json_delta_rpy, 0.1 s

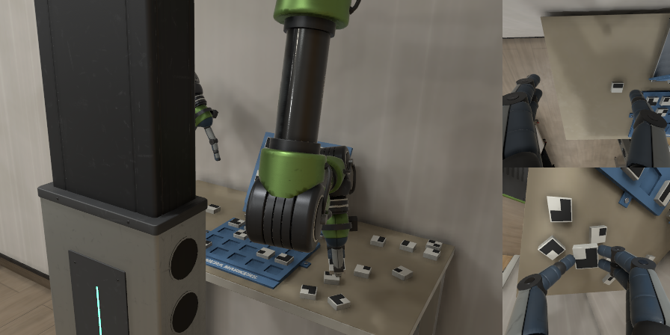R 322 -201 79, 35 2 -94, 83 45 32, 32, tips 0 -25 145, 12 24 146, -12 24 146. L 613 400 158, -1 0 -100, -13 -99 0, 126, tips 0 75 145, 12 -74 147, -12 -74 147. Base. Camera -629 -540 632, 81 49 -32, 52 -85 3

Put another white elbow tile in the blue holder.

{"right": {"position": {"x": 0.0, "y": 16.8, "z": -0.7}, "rotation": {"roll": 4.1, "pitch": 1.5, "yaw": -7.8}, "grip": 0.13}}
